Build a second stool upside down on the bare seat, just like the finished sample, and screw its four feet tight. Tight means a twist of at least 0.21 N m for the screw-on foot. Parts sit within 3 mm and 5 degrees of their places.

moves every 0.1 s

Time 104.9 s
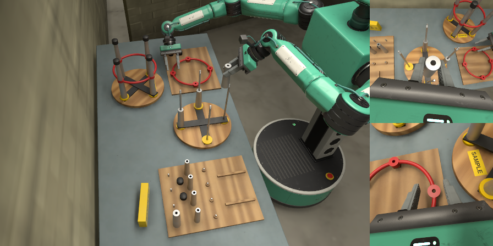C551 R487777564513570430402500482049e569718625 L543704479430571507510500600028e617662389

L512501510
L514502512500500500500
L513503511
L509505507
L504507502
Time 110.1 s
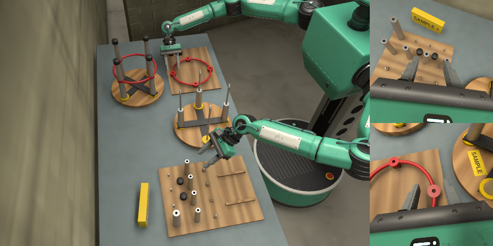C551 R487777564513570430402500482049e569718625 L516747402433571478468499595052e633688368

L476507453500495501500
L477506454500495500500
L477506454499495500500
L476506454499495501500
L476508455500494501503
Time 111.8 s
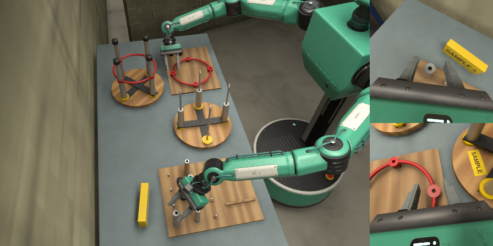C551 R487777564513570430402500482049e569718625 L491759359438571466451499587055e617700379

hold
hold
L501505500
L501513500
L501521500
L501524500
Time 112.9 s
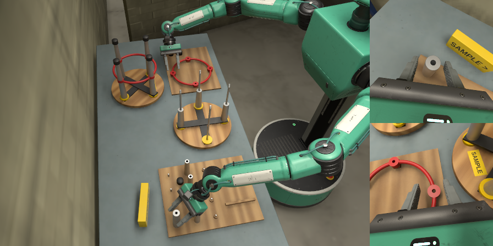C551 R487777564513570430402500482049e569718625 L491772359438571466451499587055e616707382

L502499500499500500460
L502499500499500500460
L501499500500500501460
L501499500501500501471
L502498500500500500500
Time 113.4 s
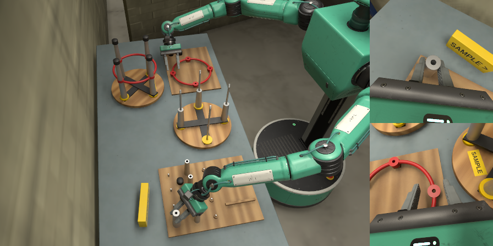C551 R487777564513570430402500482049e569718625 L491772359438571466451499587026e616707381

L502491500
L502482500
L502471501
L502464502e502483498
L504462510500503500500e504479495
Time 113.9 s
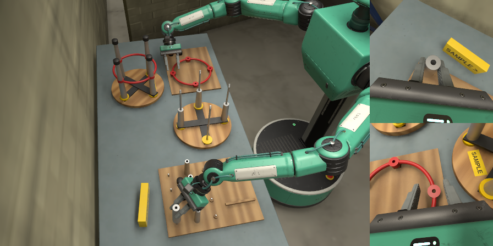C551 R487777564513570430402500482049e569718625 L491759359438570466452500588026e617701379

L507463520500506500500e508479492
L509464528501508500500
L511468535501508500500
L512469539500508500500
L512470541500508500500
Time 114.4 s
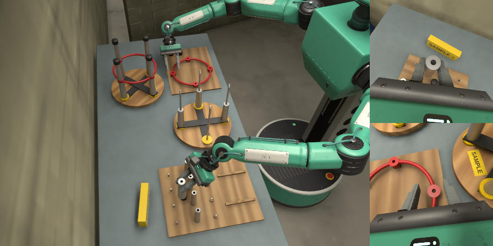C551 R487777564513570430402500482049e569718625 L497741377433571475465500594026e625690373

L513471541500508500500
L513471541500508500500e505483499
L512471541500508500500
L512471541500508500500
L513471542501508500500
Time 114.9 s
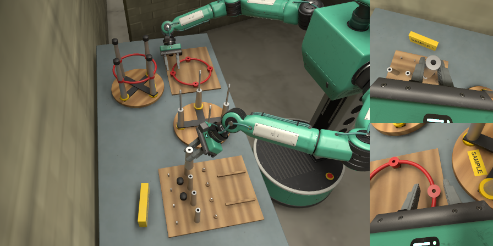C551 R487777564513570430402500482049e569718625 L504726400430570486479500598026e629681372

L513472541501507500500
L513472541500507500500
L513471542500508500500
L513472542500508500500e497484507
L513474543500508500500e495484509
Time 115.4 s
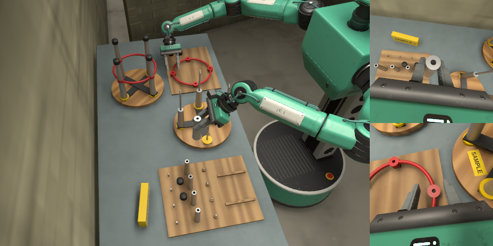C551 R487777564513570430402500482049e569718625 L511711423429570496494500600026e629673373

L514477544500508500500e494487509
L515481545500508500500e493490509
L514487544500508500500e491492510
L513492541501507500500e491494510
L511496531501506500500
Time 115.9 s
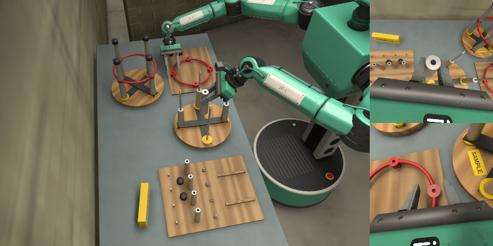C551 R487777564513570430402500482049e569718625 L519704446429571506508500600026e626667378

L508499520500504500500
L505500509
hold
hold
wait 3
L501498498
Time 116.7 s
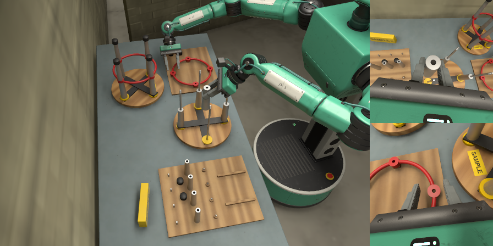C551 R487777564513570430402500482049e569718625 L520704450430571507510500599026e625666379

hold
hold
hold
R501502499500500501500 L507500505
R500507499 L513501510
R501513499 L514501512
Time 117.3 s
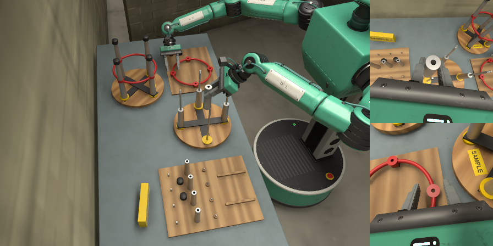C551 R487779564512570430402499483049e569719624 L523705452430571507510500599026e626666379

R501517499 L513502511
R501516499 L509505506
R501511500501500500460 L504507502
R501505500501500501460 L502508499
R502500499500500501463 L502511499
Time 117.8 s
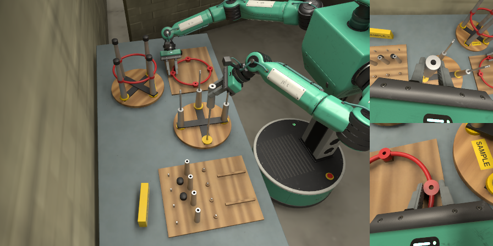C551 R487786564512571430402499482031e568722622 L526708455430571507510500599026e625667379

R502500499 L502518499
L501526500e495512499
L501534499e494515499
L501542499e493520499
L501545499e493525498
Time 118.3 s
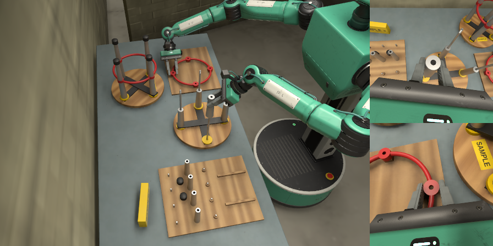C551 R487786564512571430402499482031e568722622 L526724455430571508510499599026e623674378

L502545499e493525499
L502545499e493525500
L501546499e493528500
L501545499e493529501
L502543499e494527502
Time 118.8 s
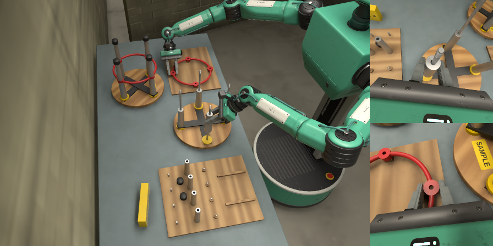C551 R487786564512570430402499482031e568722622 L526750455430571508510499599026e619689378

L502537499e496523501
L501529499e496518503
Re498502497 L501520499
L501513499
L502504499
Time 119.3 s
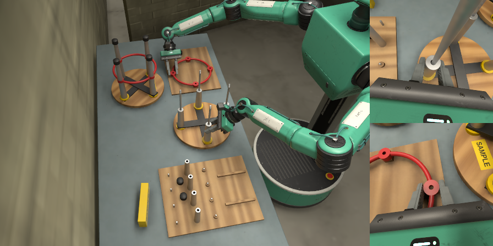C551 R487786564512570430402499482031e568722622 L526765455430571508510499599026e618697379

hold
hold
L501499499500500500520
hold
hold
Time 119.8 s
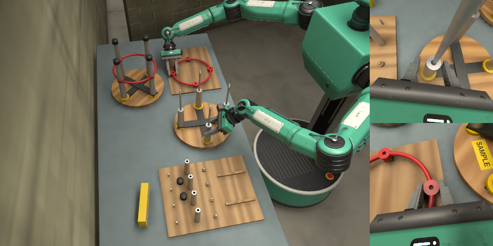C551 R487786564512570430402499482031e568722622 L526766455430571508510499599046e618697379

hold
R501498499 L502498500
R501491499 L507494500
R501481498 L515489499500499500500
R503465493500501499500 L526481497500498501500
R504453488 L534475496500498501500
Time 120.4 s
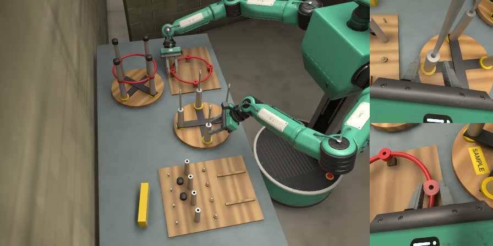C551 R487779563511571430401498483031e569718625 L532761454429570507509500600046e621695376

R505448482 L537472494500498500500
R505449479 L534474492500498499500
R505450476 L521478487500497499500
R505450475e493479494 L507485482500497500500
R505450475 L489493475500497500500
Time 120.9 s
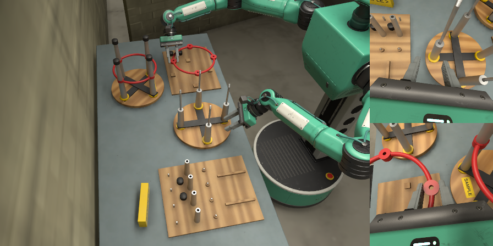C551 R489752551511571430401499483031e568708627 L545749448429570503504500600046e631688369

R505450475 L475499470500497500500
R506451474 L466504468500497500500
R506452472 L463507469500497500500
R507456468 L462507469500498500500
R508460463 L462507469500498500500
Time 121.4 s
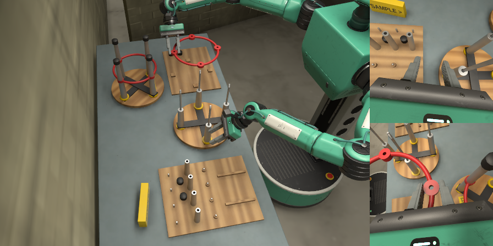C551 R491727536511571430401499483031e565698622 L526751432429571500499500600046e630690369

R509468457 L462508469500497500500
R509476453e487488473 L463510470500497501503
R510486450e487491471 L465512472500497501500
R510493448e487495468 L469514475
R510501448e487499467 L479514482500498500500e486509512
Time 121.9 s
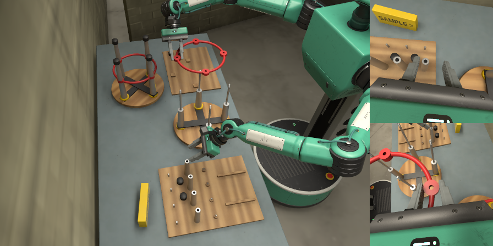C551 R495717510511571430401499483031e558692609 L505758417429571497494499600049e623694374

R510504449 L489512490e490506508
R511506451 L496506497500499501500
R511507454
R508505465
R505503477
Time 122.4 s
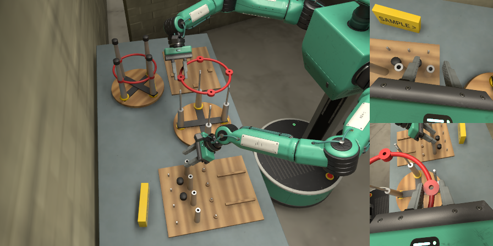C551 R499720484511571430401499483031e553693593 L502761414429571496493499600049e621695376

R503500490
hold
hold
R502498501
R502498500500500498500
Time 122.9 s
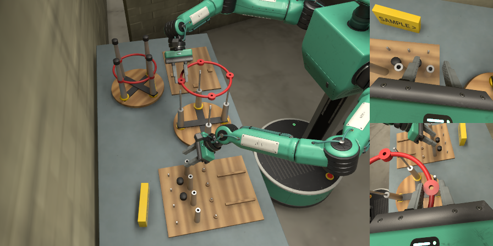C551 R499721482511571430401499483031e553693591 L502761414429571495493499600049e621695376

hold
hold
L501499501
hold
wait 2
R500499493500501499500 L502505501
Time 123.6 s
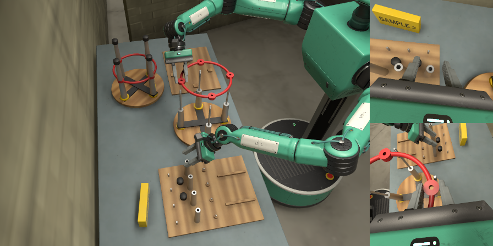C551 R499721481512570430401500483031e553693591 L502761414429571495493499600049e621695376

R500500486 L502513502
R500501482501501498500 L501521501
R499502483 L501526501
R500504490 L501522501
R501506497 L502515501500500500460
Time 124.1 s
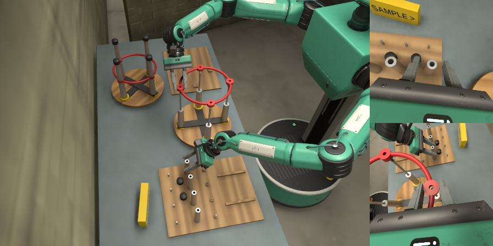C551 R498723473512571431401501484031e551694583 L502773415429571496493499600049e620702377

R502508501 L502506501500500500460
R502511501 L501501501500500500460
R501520501 L501499501500500500474
R501530501 L501499501
R502539501
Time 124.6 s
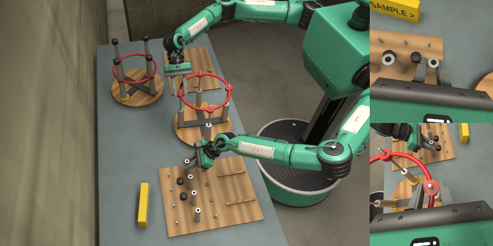C551 R498733473512571430401501484031e551699584 L502775415429571496493499600021e619703377

R502543501e501521497
R502539501
R501531501
R501521501
R502514501
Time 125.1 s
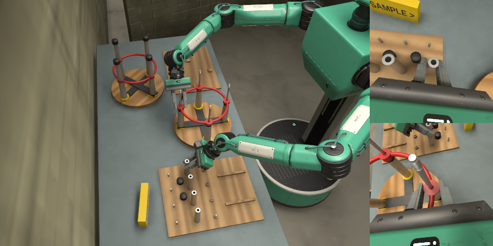C551 R498753473512571430401501484031e552708583 L502775415430571496493499600021e620703377

R502506501
hold
hold
R501499501500500500512
hold
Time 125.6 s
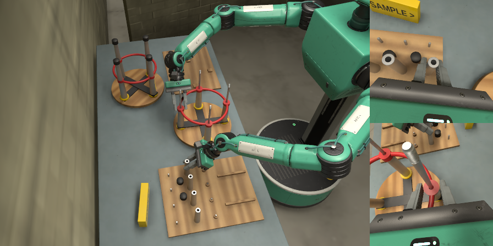C551 R498755473511571430401501485043e552709583 L502775415429571496493499600021e619703377

hold
R502499500
R501496503501501500500 L501494500
R499490508502502501500 L501487501
R498482518503503501500 L501475501
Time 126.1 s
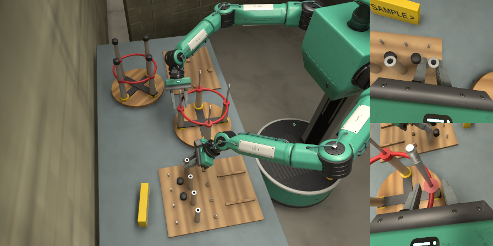C551 R497752476510572431401501487043e552708585 L502771415430571496493499600021e620702377

R497474528505504501500 L501464501
R496475539507506501500 L500457506500501500500e498476502
R496484547508507501500 L498456516500502500500
R497495552508507500500e508485532 L495456525499503500500e495488506
R497503554508507500500e510488532 L494458531500503500500e488481513
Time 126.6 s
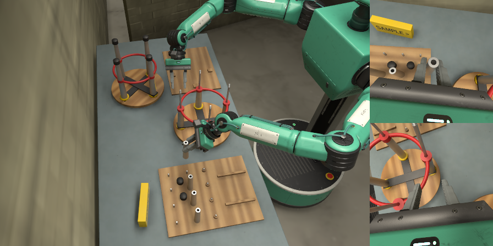C551 R496744500501581441400501499043e555698601 L501749423429571498496499600021e620691378

R498510553509507500500 L494461534500503500500
R500512553508507500500 L493460536500503500500
R500512553508507500500 L493461536500503500500
R500513553508507499500 L493460536500503501500
R500513552508507499503 L494461536500503501500
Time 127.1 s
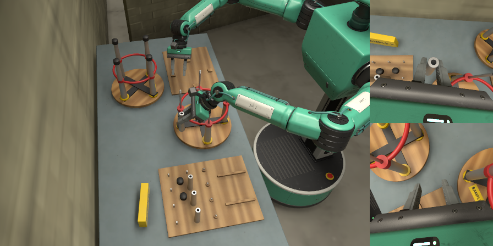C551 R495752529495589454401501513043e563696619 L497728443429571502502500600021e613679387

R500513552509506499500e512497521 L494461535500503500500e486482523
R500513552509506499500e512496519 L493463536500503500500e485482526
R500512552508507499500 L493464538500503500500e485484528
R500513552508507499500 L493469539500503501500e485489528
R500512552508507498500 L493474541500503501500e484490531
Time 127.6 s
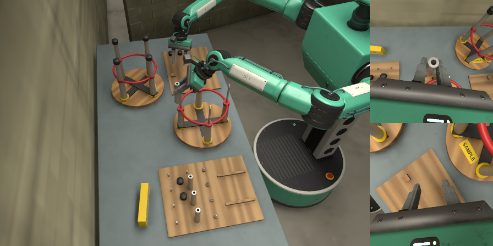C551 R495760558492595469403500525046e571695631 L493709464429571506508500600021e606670401

R501512551508507498500 L494483536500503500500
R501512552508507498500 L496492526
R501512552509507498500 L498498515501501501500
R501512551508507498500 L500499505
R501512551508507497500
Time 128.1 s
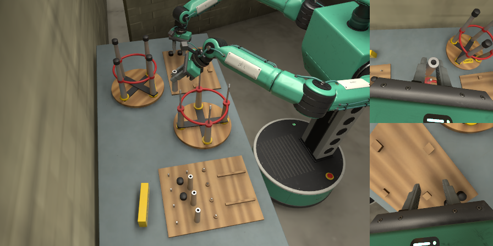C551 R495767587493598484408500538046e579696640 L491707474429570508510499599021e602668409

R501513551508507497500e505500505
R502515550508507497500
R502516548508507497500
R502517538507506497500
R501515522505504498500
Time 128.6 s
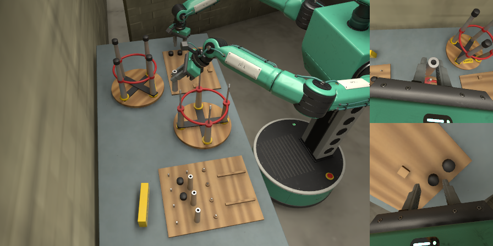C551 R496777611498600498413500549046e582697643 L491707474429570508510499599021e602668409

R501510510503503499500
R501503503
R501499500501500500500
hold
hold
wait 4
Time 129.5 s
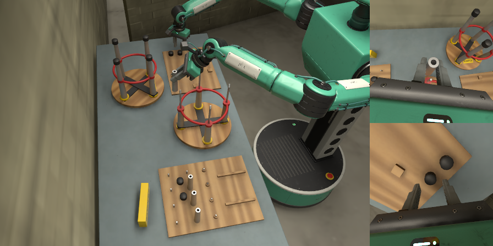C551 R496779613499600500414499551046e581698642 L491707474429570508510499599021e602668409

R502503499 L508500502
R502509498 L514501505500500499500
R502516498 L514502505
R502520499 L511503505
R502517500 L507506503
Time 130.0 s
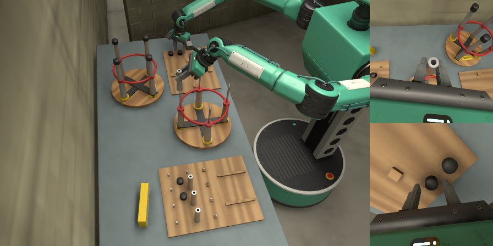C551 R496786612499600500414500551046e580701641 L496708477430571508510499599021e603667408

R501512500500500500460 L503507500
R501505499500500500460 L502508499
R501500499500500500464 L502510499
L502519499
L501528499e495514501
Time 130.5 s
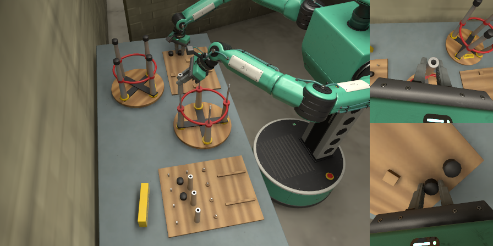C551 R496789612500600500414500551029e579702640 L496715477430571508510499599021e602671407

L501537499e495516501
L501539499e494520501
L502535499e495520500
L502527499e496515501
L502519499e497510502
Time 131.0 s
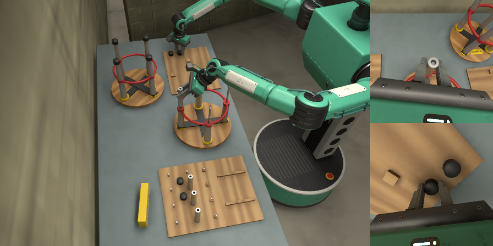C551 R496789612500600500414500551029e579702641 L496734477430571508510499599021e600679407

L502512499
L502505499
L501501499
hold
hold
